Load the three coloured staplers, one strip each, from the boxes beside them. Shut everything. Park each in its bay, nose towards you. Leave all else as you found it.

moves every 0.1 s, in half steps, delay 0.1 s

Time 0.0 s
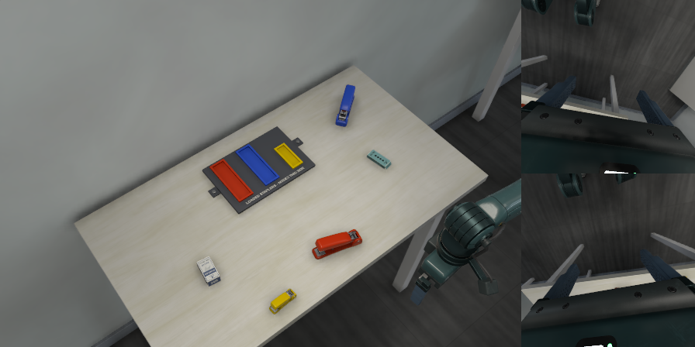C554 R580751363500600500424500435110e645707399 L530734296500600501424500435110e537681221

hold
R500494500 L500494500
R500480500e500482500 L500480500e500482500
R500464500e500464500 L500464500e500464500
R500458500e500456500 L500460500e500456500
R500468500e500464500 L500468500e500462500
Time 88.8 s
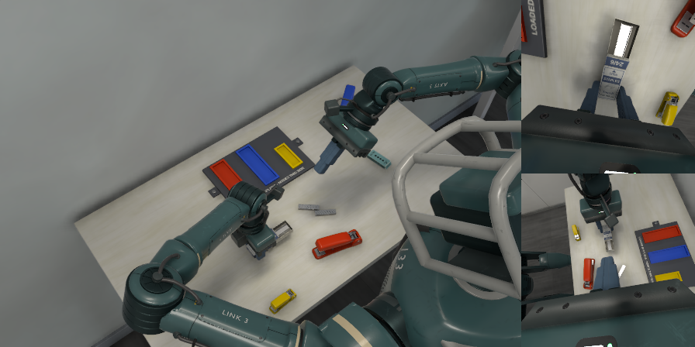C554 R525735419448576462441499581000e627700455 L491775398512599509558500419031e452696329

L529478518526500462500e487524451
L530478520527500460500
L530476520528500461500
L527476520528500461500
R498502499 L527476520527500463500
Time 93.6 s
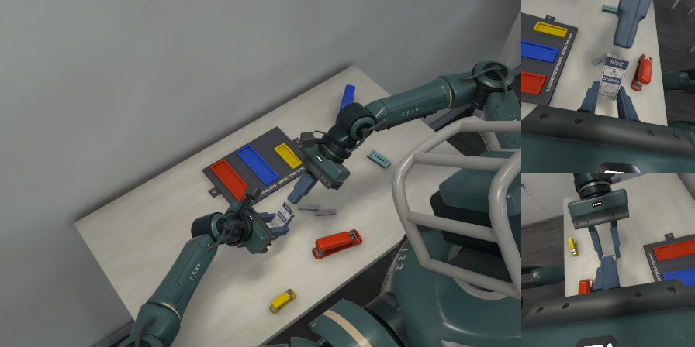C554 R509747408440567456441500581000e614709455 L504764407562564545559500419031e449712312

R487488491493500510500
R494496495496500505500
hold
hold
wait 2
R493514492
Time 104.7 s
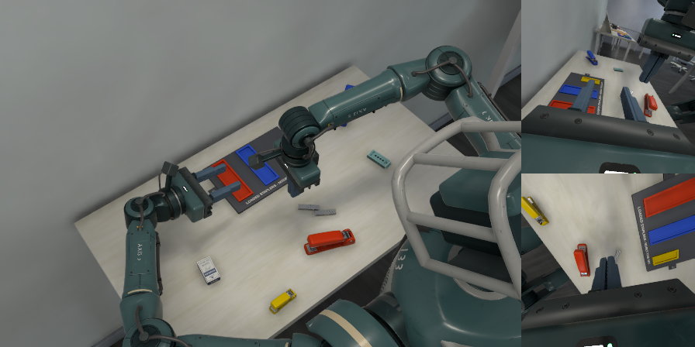C554 R513750415500600500451500587010e583686443 L477743425579517558559500419048e451720321

R552540446500522500540
R560546435500526500533
R554542443500522500500
R538530458500516500500
R523518475500510500500
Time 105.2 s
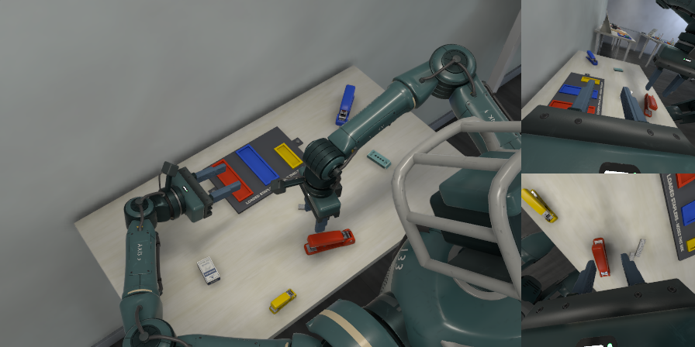C554 R526760401500600500468500595055e585687444 L477743425580517558559500419048e451720321

R512510487500506500500
R505504494
hold
hold
R500500500
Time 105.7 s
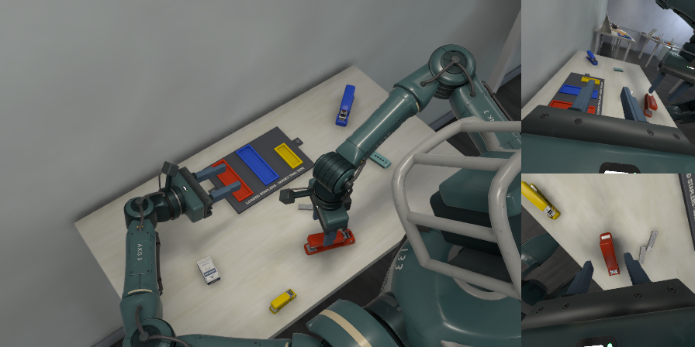C554 R528761399500600500472500596056e585687444 L477743425579518558559500419048e451720321

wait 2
R491514499500500500496
R484530498
R482540497498500499496
R487538498
R494536498500500500496
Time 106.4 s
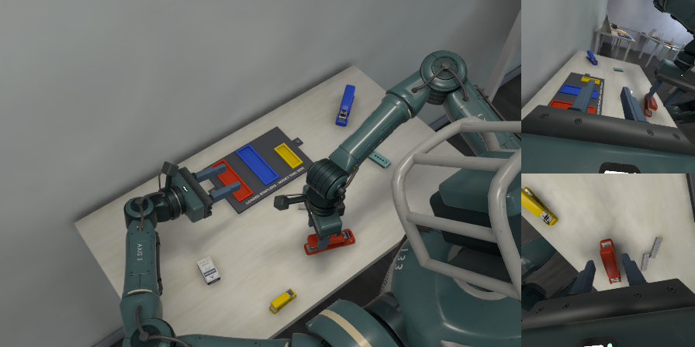C554 R525769398500600500472501596049e581692443 L477743425579518558559500419048e451720321

R497530500
R500520500500498500496
Re498498499
hold
R500498500502500501496
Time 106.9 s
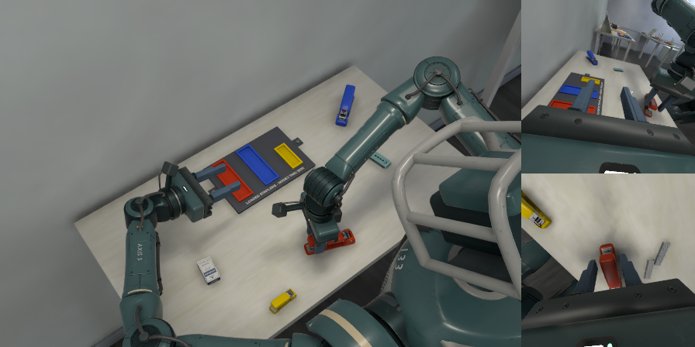C554 R525773398500600500471500596041e580693443 L477743425579518558559500419048e451720321

hold
R500500500500500500496
hold
R500500500500502500496
hold
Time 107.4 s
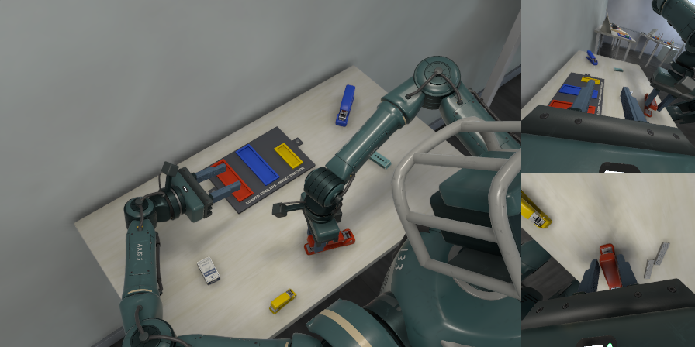C554 R525773398500600500472500596029e580693443 L477743425579518558559500419048e451720321

R500500500500500500496
hold
R500500500500500500496
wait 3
R500476500
R498450503500498500500
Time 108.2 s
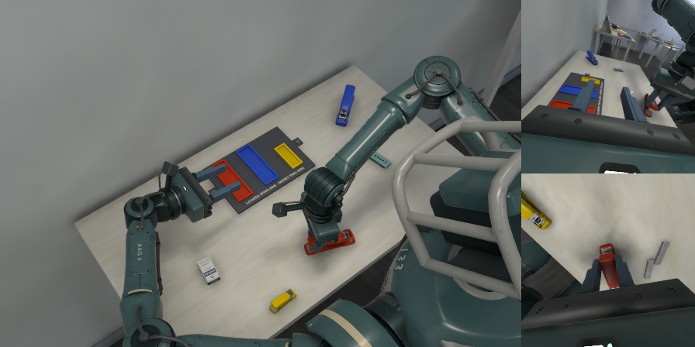C554 R525772398500600500472500596026e580692443 L477743425579518558559500419048e451720321

R484424518500494500500
R469416539500490500500
R452424562500484500500
R441442578500480500500 L503500502
R433452585500478500500 L518504513
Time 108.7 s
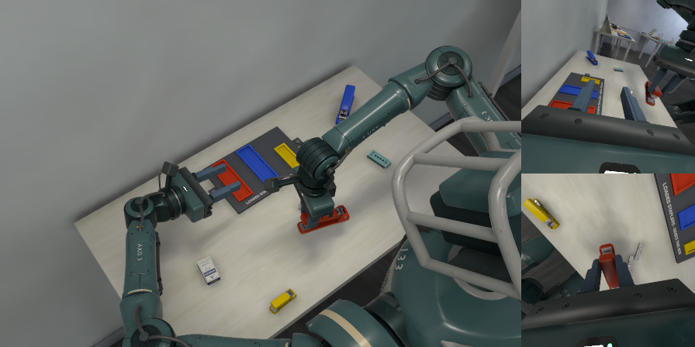C554 R517754407500600500463500593026e583687443 L477743425579518558559500419048e451720321

R432456586501478498500 L532506524
R432456586501476498500 L537508527
R434458583500478500500 L534506525
R449466567502482501500 L524506518
R463476547502488501500 L513504509
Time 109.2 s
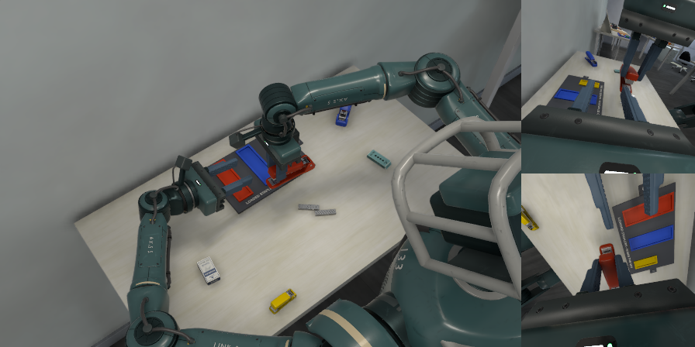C554 R500743429500600499446501584026e574688437 L485745431580517558559500419048e452722326

R477486528502492501500 L505502504
R485492517 L502500501
R494496508503498500500
hold
hold
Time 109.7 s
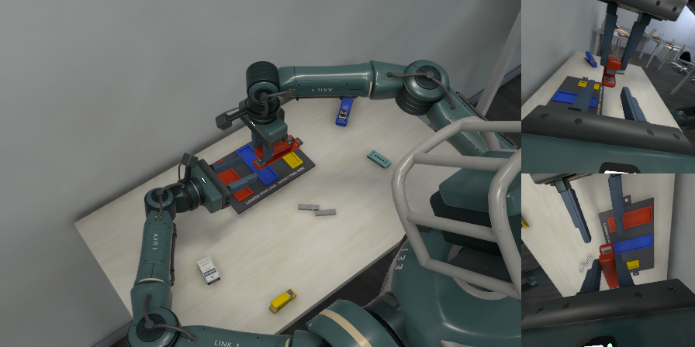C554 R495740435500600500441500581026e571688435 L486745432580517558559500419048e452722326

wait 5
L499500502
hold
hold
hold
L517504510
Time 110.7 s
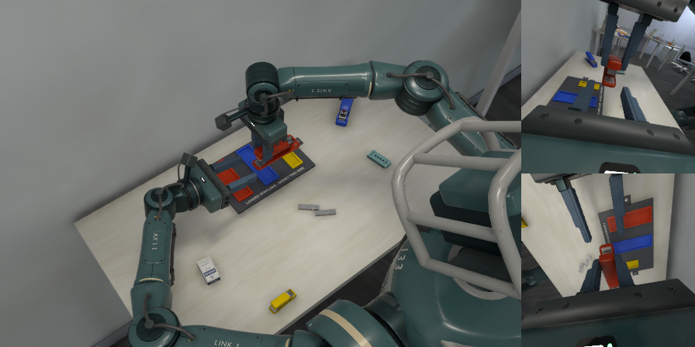C554 R495740435500600500441500581026e571688435 L486745432579517558559500419048e452722327

L535508523
L546510529502502501500
L540510527
L525506516
hold
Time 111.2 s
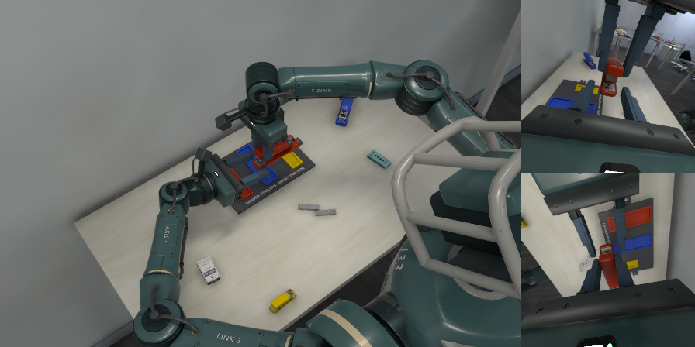C554 R495740435500600500441500581026e571688435 L494747437580517557558500419048e454724332

hold
L500500500500500500495
hold
L500500500500500500495
L500500500500500500495
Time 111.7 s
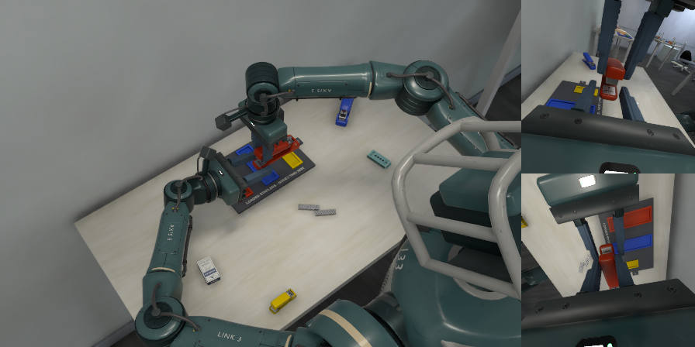C554 R495740435500600500441500581026e571688435 L495747438580517558558501419042e454724332

hold
L500500500500500500495
hold
L500500500500500500495
hold
